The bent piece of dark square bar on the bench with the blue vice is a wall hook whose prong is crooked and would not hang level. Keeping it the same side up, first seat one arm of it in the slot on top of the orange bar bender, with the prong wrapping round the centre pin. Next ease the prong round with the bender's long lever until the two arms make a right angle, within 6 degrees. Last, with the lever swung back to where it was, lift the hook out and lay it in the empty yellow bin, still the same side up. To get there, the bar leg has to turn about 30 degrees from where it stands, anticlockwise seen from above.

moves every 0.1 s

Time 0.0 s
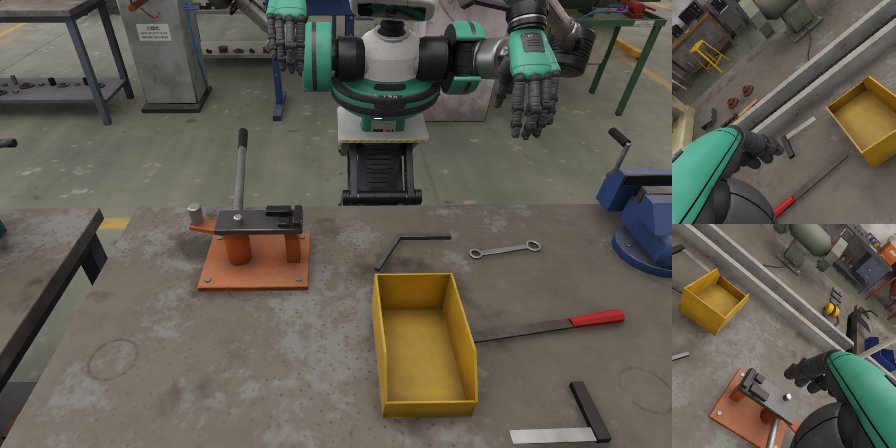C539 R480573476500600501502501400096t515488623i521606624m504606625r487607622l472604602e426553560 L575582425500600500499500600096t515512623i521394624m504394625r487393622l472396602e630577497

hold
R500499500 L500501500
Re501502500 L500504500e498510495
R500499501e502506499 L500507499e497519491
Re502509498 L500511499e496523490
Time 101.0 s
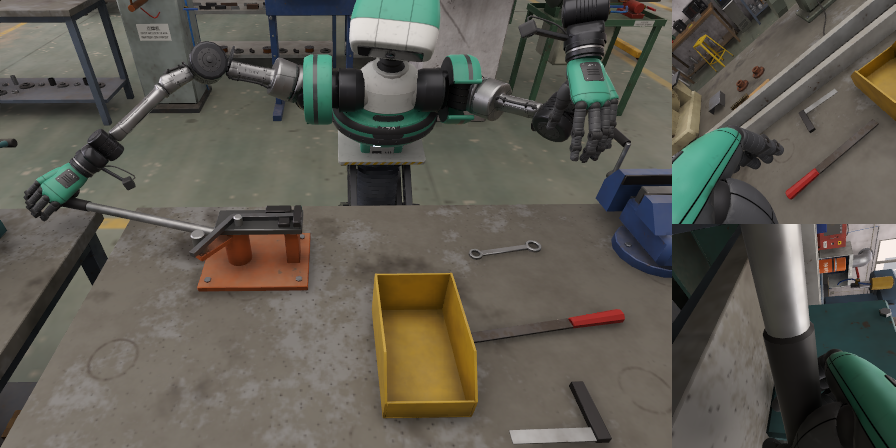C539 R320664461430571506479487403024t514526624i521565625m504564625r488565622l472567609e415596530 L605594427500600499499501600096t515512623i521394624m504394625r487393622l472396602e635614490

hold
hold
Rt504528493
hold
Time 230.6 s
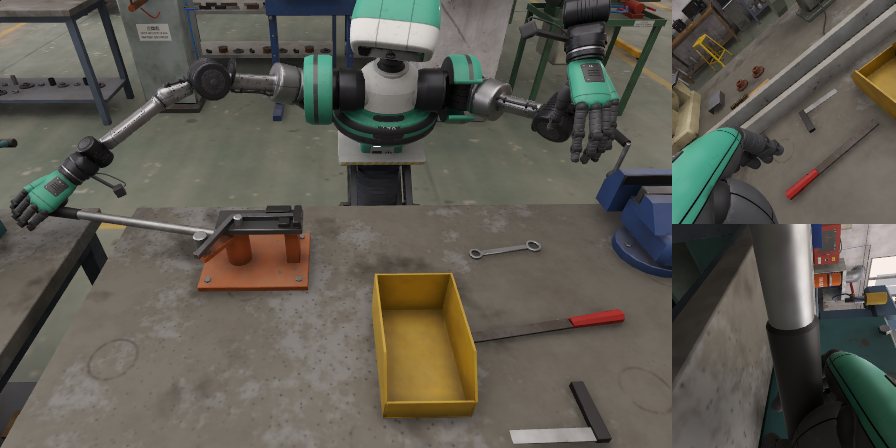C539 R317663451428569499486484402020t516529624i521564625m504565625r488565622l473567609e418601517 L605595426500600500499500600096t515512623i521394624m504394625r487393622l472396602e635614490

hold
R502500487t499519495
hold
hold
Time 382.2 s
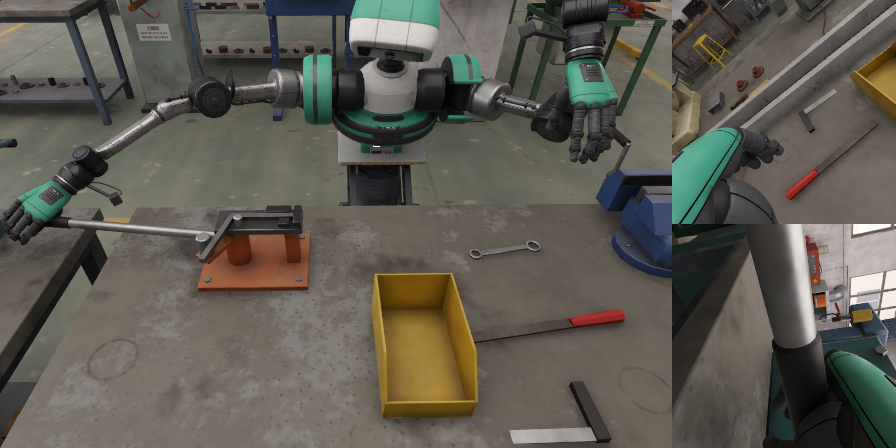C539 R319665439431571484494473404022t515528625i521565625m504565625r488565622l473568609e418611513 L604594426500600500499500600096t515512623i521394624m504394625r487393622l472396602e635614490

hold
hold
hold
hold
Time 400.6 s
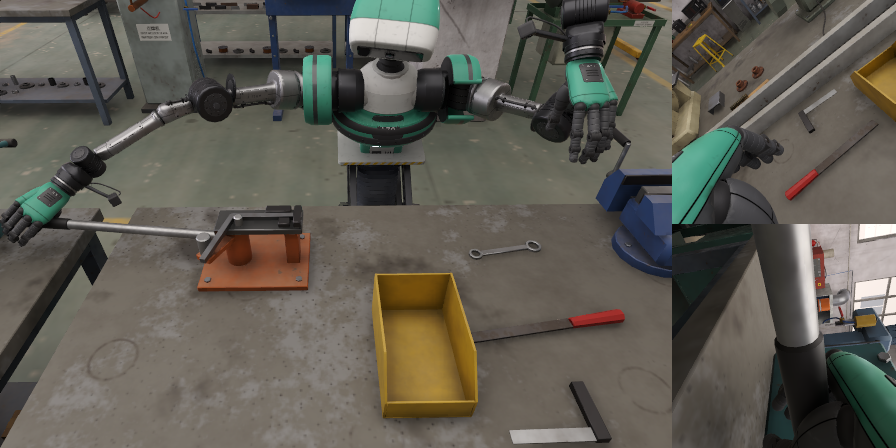C539 R318664438430570485496475403021t515529624i521565625m504565625r488565622l473568609e419612511 L604594426500600500499500600096t515512623i521394624m504394625r487393622l472396602e635614490

hold
Rt500509499
hold
hold
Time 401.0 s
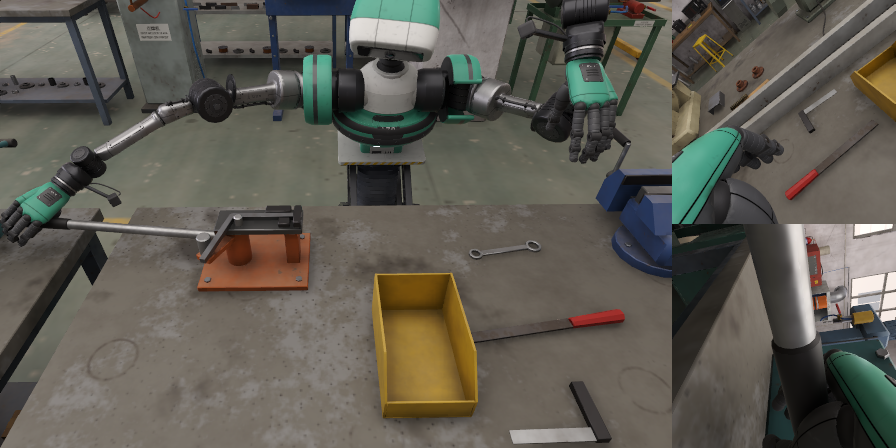C539 R318664438431571484495473404022t515528625i521565625m504565625r488565622l473568609e418613511 L604594426500600500499500600096t515512623i521394624m504394625r487393622l472396602e635614490

hold
hold
hold
hold
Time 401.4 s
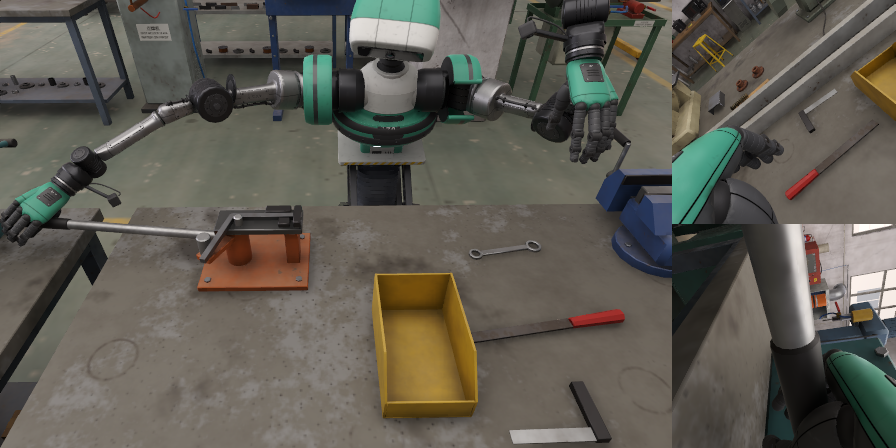C539 R318664438431571485494473404022t515528625i521565625m504565625r488565622l473568609e419613511 L604594426500600500499500600096t515512623i521394624m504394625r487393622l472396602e635614490

R510500486t501510499
hold
hold
Rt501511498
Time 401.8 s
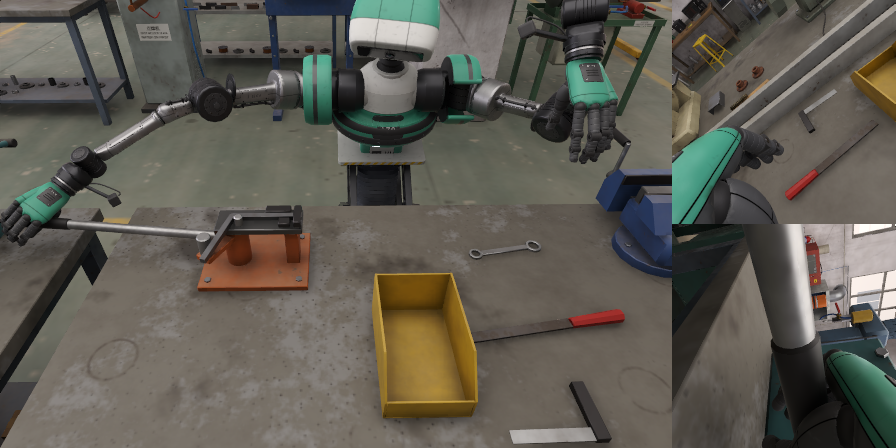C539 R318664438431571484494473404022t515528625i521565625m504565625r488565622l473568609e418612511 L604594426500600500499500600096t515512623i521394624m504394625r487393622l472396602e635614490

R510500485
hold
hold
hold
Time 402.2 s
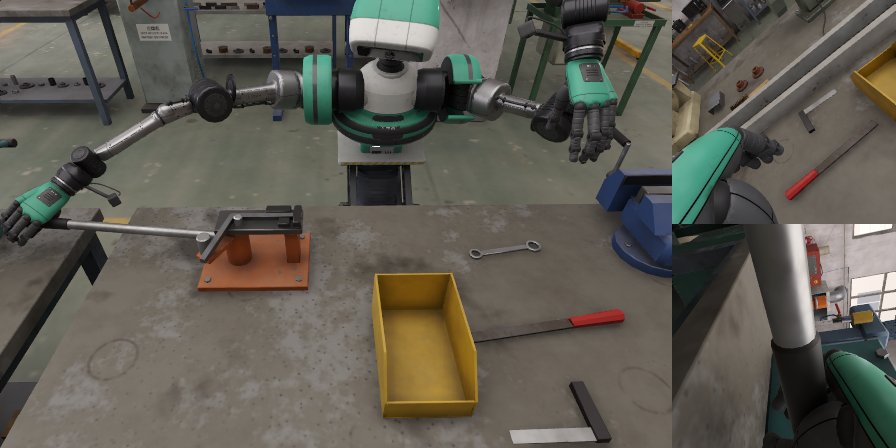C539 R318664438431571484495473404020t516530624i521565625m504565625r488565622l473568609e418612511 L604594426500600500499500600096t515512623i521394624m504394625r487393622l472396602e635614490

hold
hold
hold
Rt500508499
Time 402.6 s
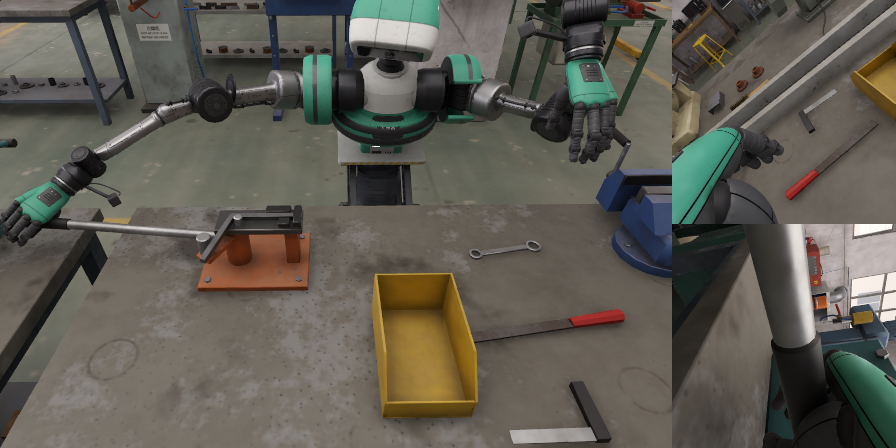C539 R318664438431571484495473404020t516530624i521565625m504565625r488565622l473568609e418612511 L604594426500600500499500600096t515512623i521394624m504394625r487393622l472396602e635614490

hold
hold
hold
R510500486
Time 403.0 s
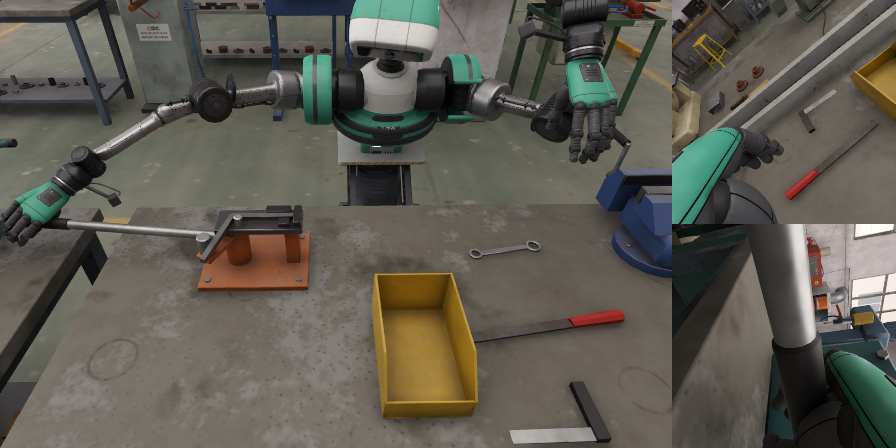C539 R318664438431571484495474404020t515529624i521565625m504565625r488565622l473568609e418612511 L604594426500600500499500600096t515512623i521394624m504394625r487393622l472396602e635614490

hold
hold
hold
hold
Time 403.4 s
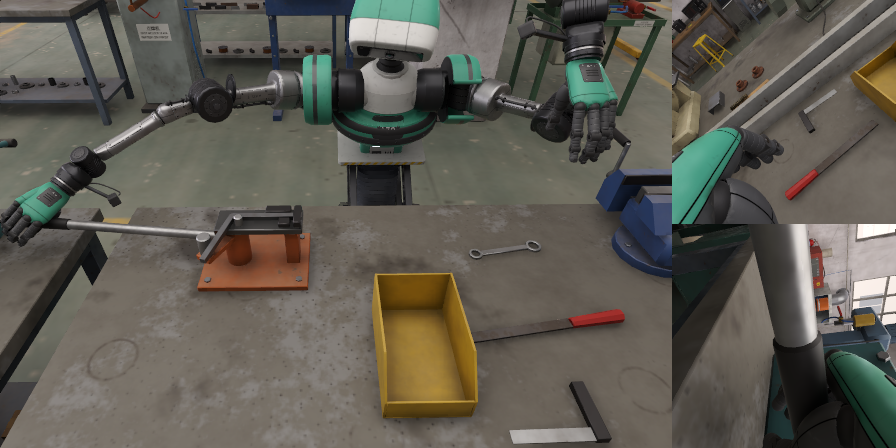C539 R318664438430570484496475403020t515529624i521565625m504565625r488565622l473568609e419612511 L604594426500600500499500600096t515512623i521394624m504394625r487393622l472396602e635614490

hold
hold
hold
hold
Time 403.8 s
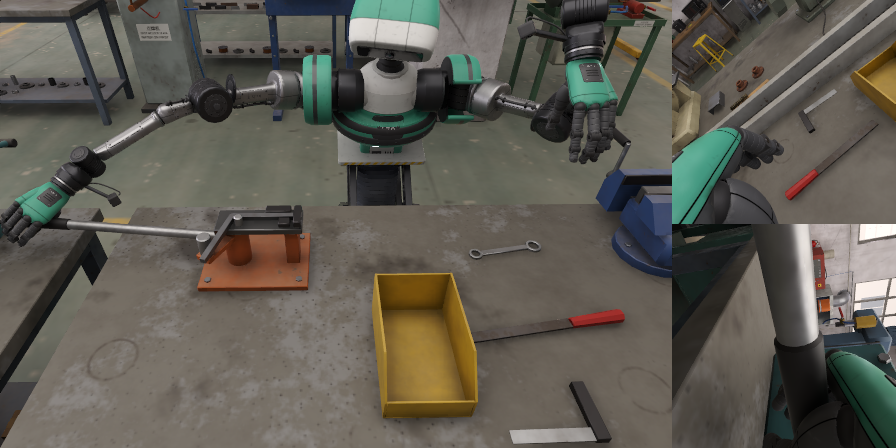C539 R318664438430570485497476403020t515529624i521565625m504565625r488565622l473568609e419612511 L604594426500600500499500600096t515512623i521394624m504394625r487393622l472396602e635614490

hold
hold
hold
hold
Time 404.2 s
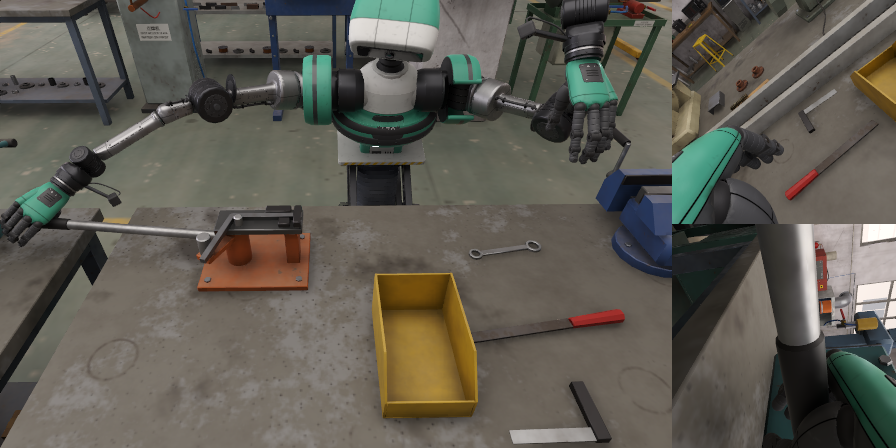C539 R318664438430569485498477403020t515529624i521565625m504565625r488565622l473568609e419612511 L604594426500600500499500600096t515512623i521394624m504394625r487393622l472396602e635614490

hold
hold
hold
hold
